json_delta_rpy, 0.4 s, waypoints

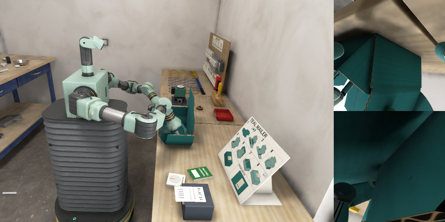R 573 -109 37, 52 -3 -85, 3 100 -2, 0, tips 0 -9 146, 4 4 145, -6 4 145. L 477 146 62, 58 -57 -59, 27 81 -52, 120, tips 0 67 147, 58 -34 147, -60 -33 147. Base. Camera 422 -1215 721, 4 91 -42, 100 -2 6

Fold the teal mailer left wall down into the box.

{"right": {"position": {"x": -0.8, "y": -0.8, "z": -12.9}, "rotation": {"roll": -0.2, "pitch": 1.1, "yaw": 0.0}, "grip": 0.13, "thumb": {"thumb_x": 0.0, "thumb_y": 20.7, "thumb_z": -12.5}, "index": {"index_x": -22.2, "index_y": -15.3, "index_z": -18.7}, "middle": {"middle_x": 23.1, "middle_y": -13.0, "middle_z": -17.8}}, "left": {"position": {"x": 1.2, "y": -7.1, "z": -0.3}, "rotation": {"roll": -0.4, "pitch": -0.3, "yaw": -0.4}, "grip": 0.85, "index": {"index_x": 0.9, "index_y": 0.1, "index_z": 0.0}, "middle": {"middle_x": 1.4, "middle_y": -3.2, "middle_z": 0.0}}, "base": {"forward": 0.2, "left": -0.1, "turn_left": 0.0}}
